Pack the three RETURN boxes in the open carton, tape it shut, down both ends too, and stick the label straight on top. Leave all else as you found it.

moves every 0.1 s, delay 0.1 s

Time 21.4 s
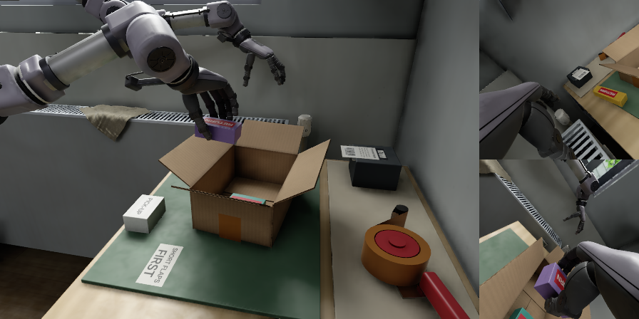C525 R486560413532595506528485595045t515514624i523573625m505574625r487575621l467569609e389534383 L517557515511599491407514535096t515512623i526395624m505394625r484394622l460398603e410510518

R519546483499505496500
R514547488499504497500
R507531495
R502511499
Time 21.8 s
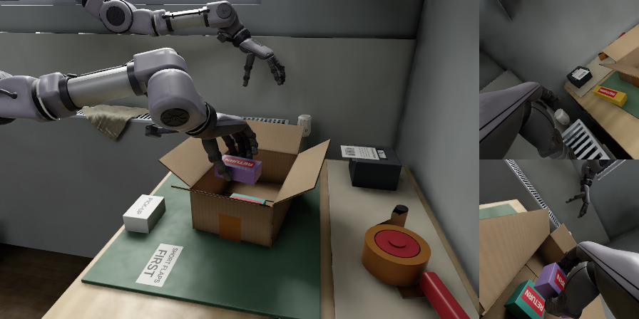C525 R496579405536593503534484593045t515514624i523573625m505574625r487575621l467569609e393534386 L517557515511599491407514535096t515512623i526395624m505394625r484394622l460398603e410510518

hold
R499501501499500500500
hold
hold
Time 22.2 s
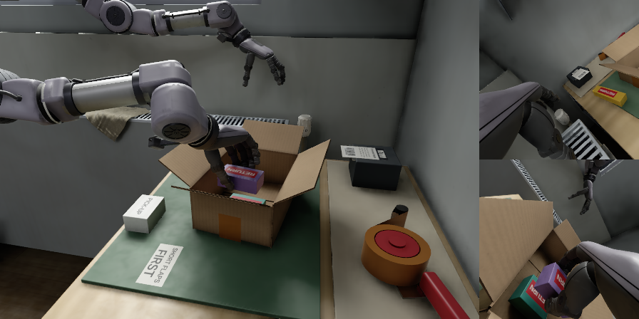C525 R496582404537593502534484593045t515514624i523573625m505574625r487575621l467569609e393534387 L517557515511599491407514535096t515512623i526395624m505394625r484394622l460398603e410509518

R502514500
R504526499
R505526500500501499500
R504519500
